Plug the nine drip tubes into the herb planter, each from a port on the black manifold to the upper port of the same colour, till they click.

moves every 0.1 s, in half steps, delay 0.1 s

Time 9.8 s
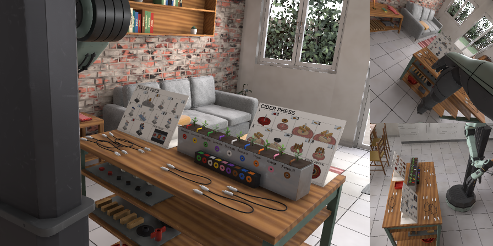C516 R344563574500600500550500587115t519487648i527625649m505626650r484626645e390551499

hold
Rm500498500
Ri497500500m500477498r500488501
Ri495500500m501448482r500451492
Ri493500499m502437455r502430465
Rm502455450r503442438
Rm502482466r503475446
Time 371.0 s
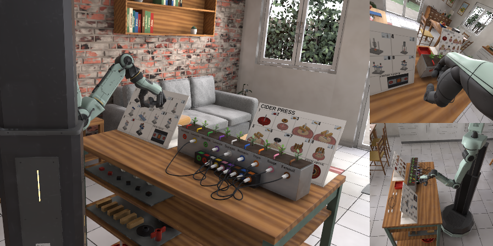C516 R475597646503599515600497498012t522534628i523579630m508552589r487548579e400595581

B501500432
B501500432
B502500433
B502500435
B501500437
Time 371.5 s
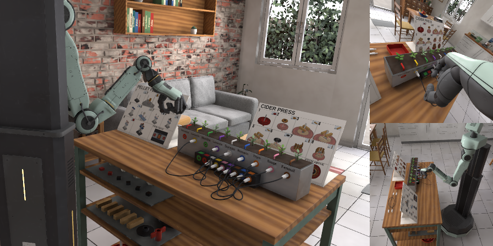C516 R499597620507599514596497472012t522534628i523579630m508552589r487548579e410595577

B501500439
B501500441
B501500445
B501500449
B501500454
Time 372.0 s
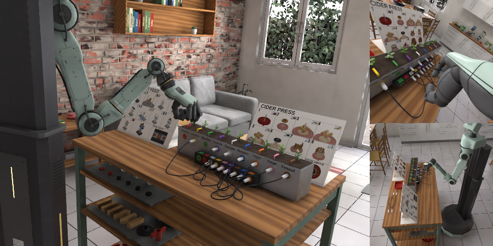C516 R513597593510599512587497451012t522534628i523579630m508552589r487548579e416595571

R499500501 B501500458
B501500464
B501500469
B501500475
B500500481
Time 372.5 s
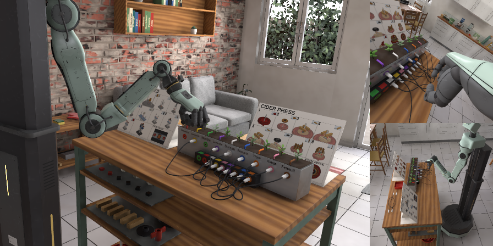C516 R519597575512599510579497439012t522534628i523579630m508552589r487548579e420595568

B500500487
R499498501 B500500493
hold
R500500503
hold
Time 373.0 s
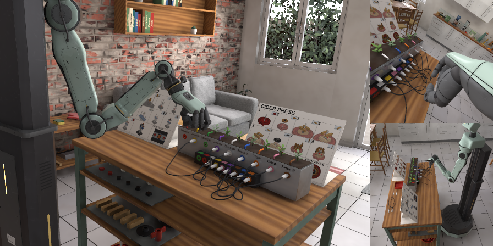C516 R520597570512599509577497437012t522534628i523579630m508552589r487548579e420595567

hold
hold
R505500518500494500500
R509500539500488500500
R515500562501482501500
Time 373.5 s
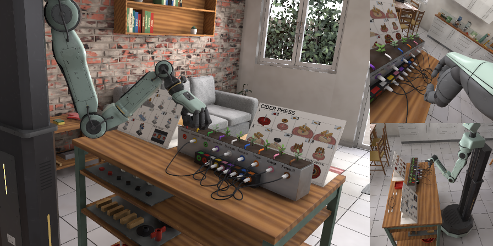C516 R521597575511599510580497440012t522534628i523579630m508552589r487548579e421595568

R520500577501476501500
R525500590501472501500
R525500598501470501500
R525500601501470501500
R526498603501470501500
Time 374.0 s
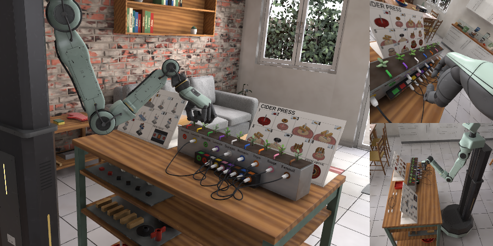C516 R527597600507599512593498463012t522534628i523579630m508552589r487548579e429592574

R526500603501468501500
R525500601501468501500
R526500600501468501500
R528500601503468500500
R526500603503470500500
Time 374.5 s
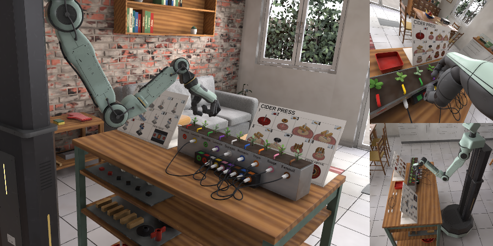C516 R534598629501599513600500493012t522534628i523579630m508552589r487548579e438587584

R525498601501470501500
R526498603501468501500
R526500603501468501500
R528500601503470500500
R526498603503470500500
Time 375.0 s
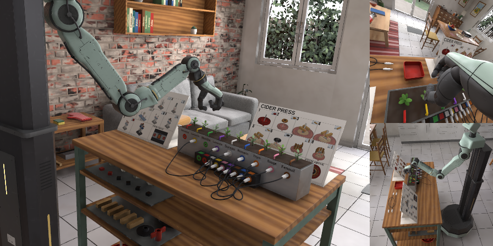C516 R540598658494599513597503522012t522534628i523579630m508552589r487548579e450577596

R525498601500470500500
R526500600500470500500
R525500593503472500500
R523498586503474500500
R520498575501478499500
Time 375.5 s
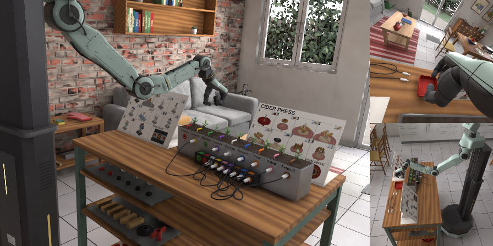C516 R546598685489599509587505548012t522534628i523579630m508552589r487548579e461560610

R517498563501482499500
R514500555501484499500
R515500551501484499500
R514500544501486499500
R509498534503490500500
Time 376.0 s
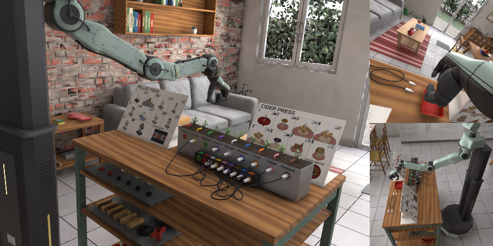C516 R550598700488599507578505562012t522534628i523579630m508552589r487548579e469541620

R506498517
R503498503501500499500
hold
hold
hold
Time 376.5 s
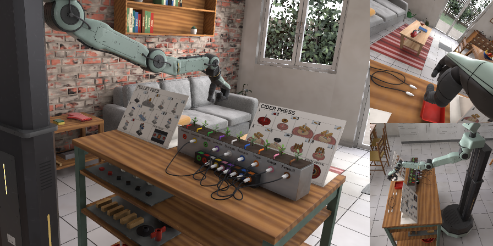C516 R550597702488599508577505564012t522534628i523579630m508552589r487548579e470537621

hold
R501500499
R501500499
hold
hold
R500502500
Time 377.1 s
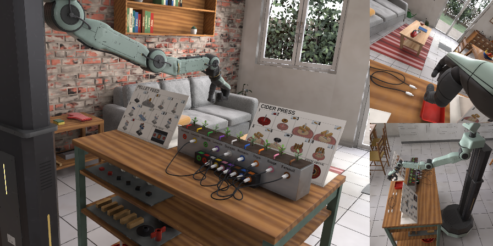C516 R551598702488599508577505564012t522534628i523579630m508552589r487548579e471537621

R500508500e500506500
R500520500e500518500
R500532500e500532500
R500540500e500538500
R501548501e501536501
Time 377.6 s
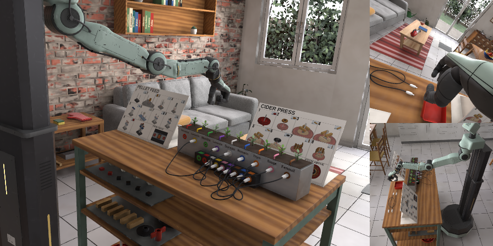C516 R551603702488599508577505564012t522534628i523579630m508552589r487548579e471543621

R500548500e501538501
R500538500e500540500
R500538500e500542500
R500542500e500542500
R499544499e500544500
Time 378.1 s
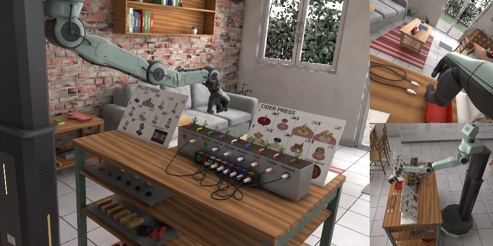C516 R551616702488599508577505564012t522534628i523579630m508552589r487548579e471554621

R500540500e500540500
R500538500e500540500
R500540500e500540500
R500540500e500540500
R500540500e500542500
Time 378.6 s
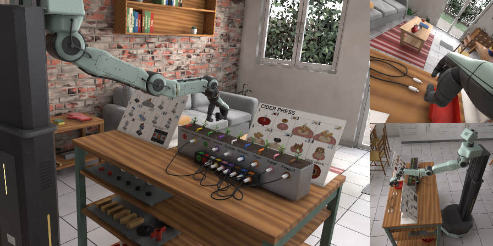C516 R551627702488599508577505564012t522534628i523579630m508552589r487548579e471565621

R500538500e500542500
R500540500e500540500
R500540500e500542500
R500536500e499544499
R500526500e499542499
